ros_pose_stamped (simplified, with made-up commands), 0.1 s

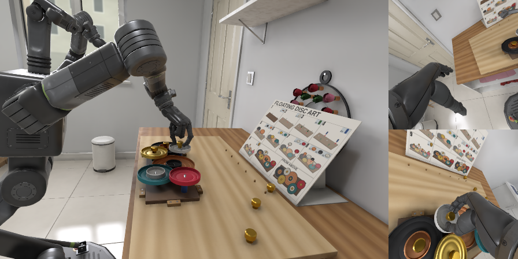R 476 -191 102, -1 0 -100, 63 -78 0, 31, tips 16 24 124, 24 69 126, 6 69 125, -10 40 62, -22 40 55. L 281 250 347, 0 -1 -100, -100 0 0, 96, tips 15 12 123, 21 -106 124, 4 -106 125, -13 -107 122, -28 -104 102. Base. Camera 158 -883 372, 46 84 -27, 89 -46 7
right_pose: {position: {x: 0.4765, y: -0.1906, z: 0.1024}, orientation: {x: 0.943, y: 0.334, z: -0.003, w: 0.001}}
right_gripper: {position: 0.0306}
right_thumb: {thumb_x: 0.0158, thumb_y: 0.0238, thumb_z: 0.1243}
right_index: {index_x: 0.0239, index_y: 0.0694, index_z: 0.1256}
right_middle: {middle_x: 0.0065, middle_y: 0.0693, middle_z: 0.1253}
right_ring: {ring_x: -0.0100, ring_y: 0.0402, ring_z: 0.0616}
right_little: {little_x: -0.0219, little_y: 0.0398, little_z: 0.0547}
left_pose: {position: {x: 0.2806, y: 0.2500, z: 0.3473}, orientation: {x: 0.707, y: -0.707, z: 0.002, w: 0.002}}
left_gripper: {position: 0.0960}
left_thumb: {thumb_x: 0.0151, thumb_y: 0.0120, thumb_z: 0.1231}
left_index: {index_x: 0.0211, index_y: -0.1057, index_z: 0.1242}
left_middle: {middle_x: 0.0040, middle_y: -0.1062, middle_z: 0.1253}
left_ring: {ring_x: -0.0125, ring_y: -0.1069, ring_z: 0.1215}
left_little: {little_x: -0.0281, little_y: -0.1044, little_z: 0.1022}
base: {forward: 0.0000, left: 0.0000, turn_left: 0.000}

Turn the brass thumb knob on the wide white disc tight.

right_pose: {position: {x: 0.4760, y: -0.1911, z: 0.1026}, orientation: {x: 0.835, y: 0.550, z: 0.000, w: -0.002}}
right_gripper: {position: 0.0308}
right_thumb: {thumb_x: 0.0159, thumb_y: 0.0237, thumb_z: 0.1247}
right_index: {index_x: 0.0244, index_y: 0.0687, index_z: 0.1256}
right_middle: {middle_x: 0.0063, middle_y: 0.0695, middle_z: 0.1253}
right_ring: {ring_x: -0.0104, ring_y: 0.0403, ring_z: 0.0637}
right_little: {little_x: -0.0216, little_y: 0.0393, little_z: 0.0558}
left_pose: {position: {x: 0.2805, y: 0.2498, z: 0.3476}, orientation: {x: 0.707, y: -0.707, z: 0.002, w: 0.001}}
base: {forward: 0.0001, left: 0.0000, turn_left: 0.000}
